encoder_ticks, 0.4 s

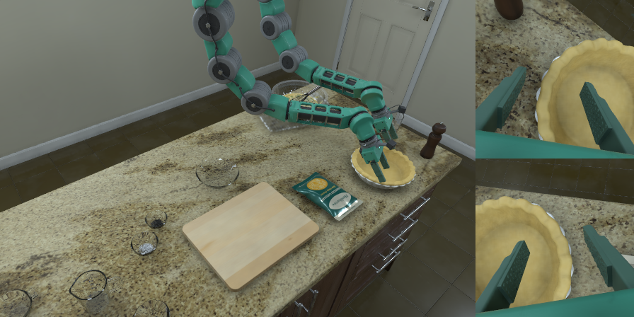R joints -13 14 20 57 8 -65 -146, 670 -116 93, 60 0 -80, -1 -100 0, 74. L joints -14 19 11 62 152 66 -2, 672 103 94, 60 -1 -80, -1 -100 1, 74. Torso joints 512. Base. Camera 589 -1272 994, -32 69 -65, 89 45 3
1901,2207,2278,2700,2142,1306,388,74,1889,2261,2178,2756,3783,2803,2029,74,512,0,0,2048

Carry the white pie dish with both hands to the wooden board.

1901,2247,2219,2627,2094,1417,374,74,1890,2302,2123,2673,3806,2687,2086,74,512,0,0,2048
